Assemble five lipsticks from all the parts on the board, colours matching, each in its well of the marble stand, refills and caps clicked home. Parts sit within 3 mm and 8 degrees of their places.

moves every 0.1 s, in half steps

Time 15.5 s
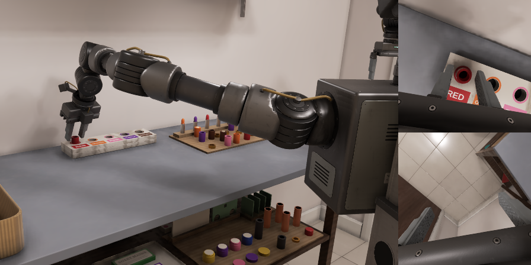C517 R672552618500600500401500483110e692489558 L404602563470591527567500574038e464538497

L542426527
L568434544
L589458559500502500500
L600482564
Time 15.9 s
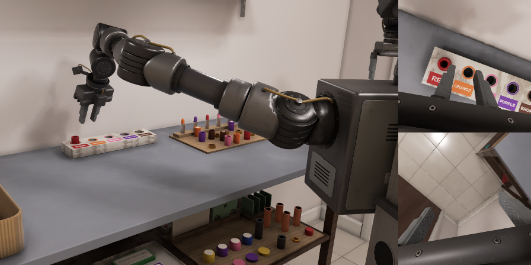C517 R672552618500600500401500483110e692489558 L416589571470591528568500574032e466531499

L603496565498502499500
L603500565498502499500
L605500568
L603502565501504498500e528482546
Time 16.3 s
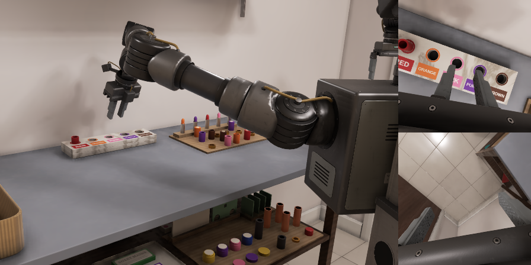C517 R672552618500600500401500483110e692489558 L435589584470591527568501573032e469529506

L605500568e535472548
L602500565e540472554
L603498567500502500500e545478560
L603500565e552478564
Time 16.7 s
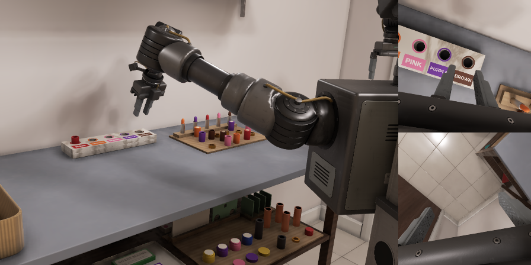C517 R672552618500600500401500483110e692489558 L455589597471591528570500572032e477525517

L603502565500502500500e558476564
L603502565500502500500e562480565
L603500565500504500500
L603500565
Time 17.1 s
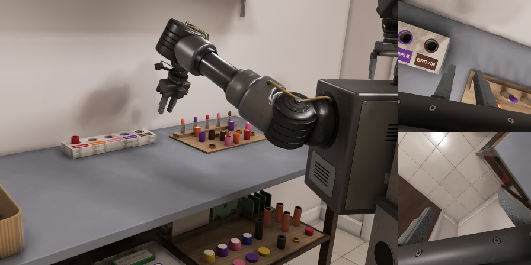C517 R672552618500600500401500483110e692489558 L473589608471591529570500571032e489521530

L603500567
L603500567500502500500
L601500566
L602500565
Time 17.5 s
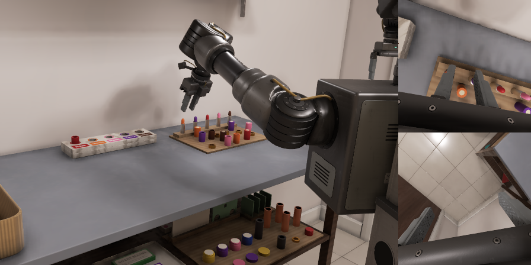C517 R672552618500600500401500483110e692489558 L495590623471591529572501570032e504521544

L593502558502502499500
L579504549
L553512533500502500500
L526518516
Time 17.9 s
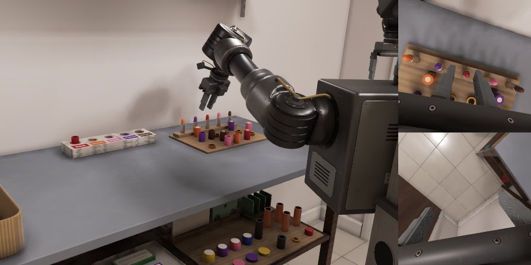C517 R672552618500600500401500483110e692489558 L511591633472591529572500569032e520524553

L506516506
hold
L500500500
hold
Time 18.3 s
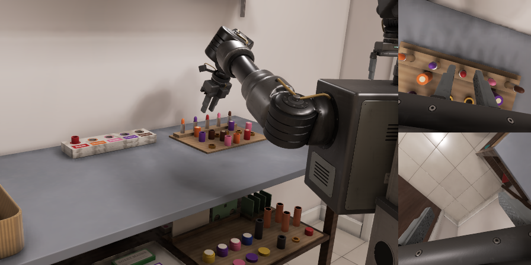C517 R672552618500600500401500483110e692489558 L512593633472591529572500569032e521525554

hold
hold
L498512499
L498526501
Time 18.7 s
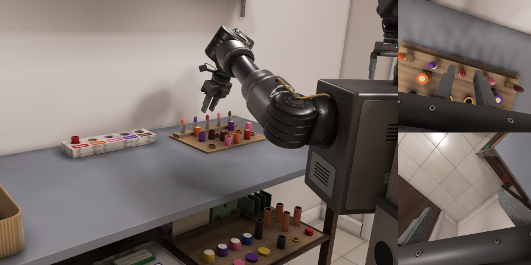C517 R672552618500600500401500483110e692489558 L512593633472591529572500569032e521526554

L498542499
L500548500
L500542500
L500528500
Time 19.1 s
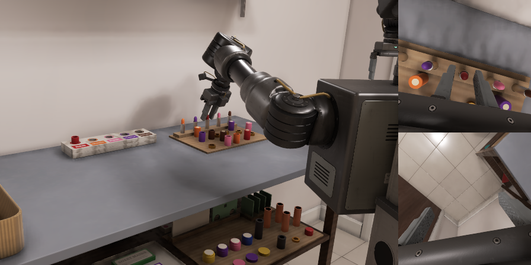C517 R672552618500600500401500483110e692489558 L512601633472591529572500569032e519530555

L500514500
hold
hold
L498498499500500500468
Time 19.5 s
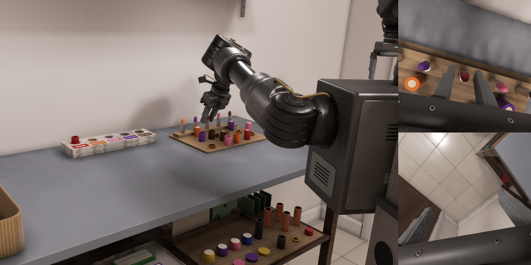C517 R672552618500600500401500483110e692489558 L512603634472591529572500569032e519531555

hold
hold
hold
hold
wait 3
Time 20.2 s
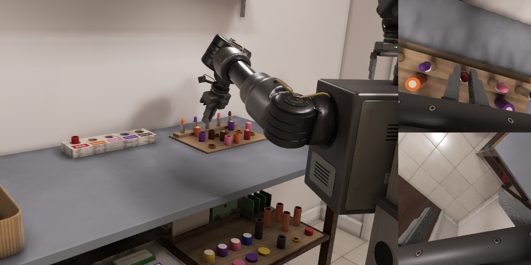C517 R672552618500600500401500483110e692489558 L512603633472591529572500569015e518531555

L502484501
L501462498
L494430494e508454488
L483408487
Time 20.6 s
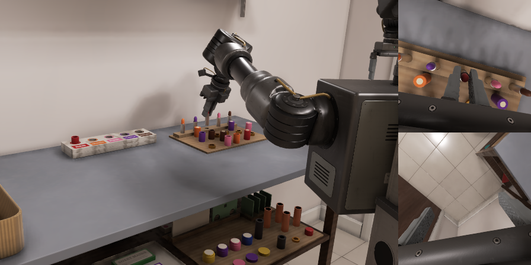C517 R672552618500600500401500483110e692489558 L511594633472591529572500569015e519527554

L458406473
L434426457500498500500e454442452
L411458443e426456442
L401484434500496500500e413474436
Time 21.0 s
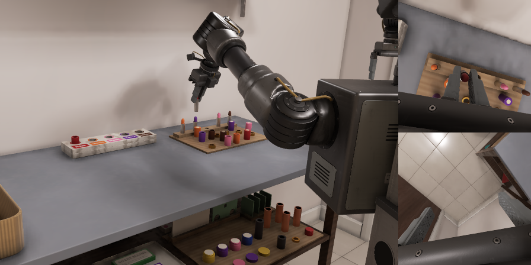C517 R672552618500600500401500483110e692489558 L500582626471591529572500569015e512516545

L398500431e407492436
L397504433e414498434
L399506434498498499500
L399506434
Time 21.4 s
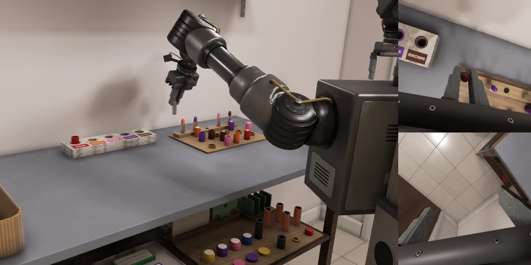C517 R672552618500600500401500483110e692489558 L478583611471591529571500571015e495515533

L397506433500498500500
L397504433500498500500
L397506433500496500500
L399506434
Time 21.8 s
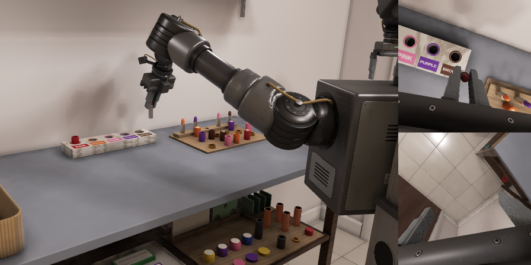C517 R672552618500600500401500483110e691489558 L458584598471591528569500572015e482518520

L399506434
L399504434500498500500
L397504433
L400506432499498502500
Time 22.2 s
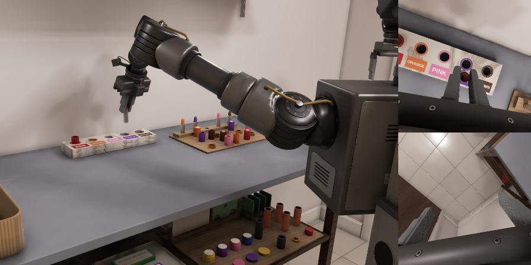C517 R672552618500600500401500483110e692489558 L441585587471592528569500573015e473522508

L399504434499498502500
L397504433
L397504433500496500500
L401506434
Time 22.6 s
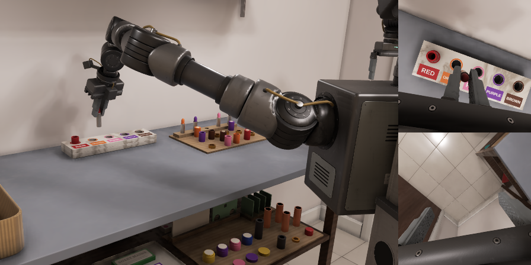C517 R672552618500600500401500483110e692489558 L418586572470592527568500574015e468525500

L409506441
L422508449
L448514465
L474520482
